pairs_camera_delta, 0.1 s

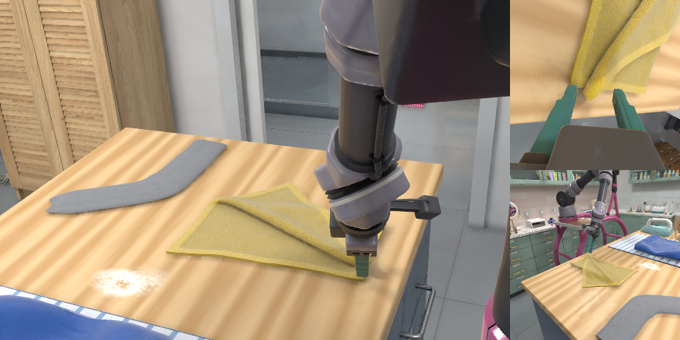R 157 122 923, 16 46 87, 9 -89 45, 42. Camera 587, -7 -89 -46

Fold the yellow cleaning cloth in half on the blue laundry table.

position x=-4 y=-22 z=-12 rotation rx=-0.5 ry=+1.0 rz=+1.4
